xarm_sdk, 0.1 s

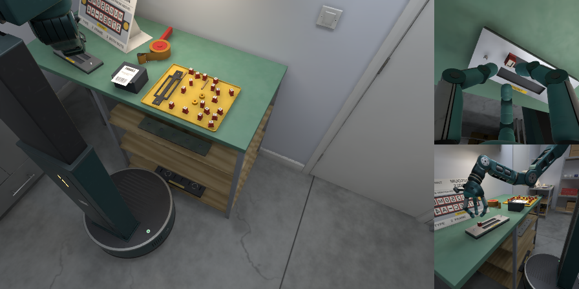R 415 468 994, 1 1 -100, -19 -98 -2, 31, tips 0 -24 152, 20 12 153, -21 12 152. Base. Camera -368 -681 1836, 53 20 -82, 43 -90 5
arm.set_servo_cartesian([415.1, 467.8, 993.7, -179.1, -0.6, -10.8])
arm.set_gripper_position(176)
arm.move_thumb(0.0, -23.5, 152.3)
arm.move_index(20.3, 11.7, 152.5)
arm.move_middle(-20.7, 11.9, 152.5)
base.move(0.0, 0.0, 0.0)

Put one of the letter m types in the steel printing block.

arm.set_servo_cartesian([415.1, 467.8, 993.6, -179.1, -0.6, -10.8])
arm.set_gripper_position(178)
arm.move_thumb(0.0, -23.4, 152.3)
arm.move_index(20.5, 11.9, 152.5)
arm.move_middle(-20.5, 11.4, 152.4)
base.move(-2.9, 0.0, -0.8)
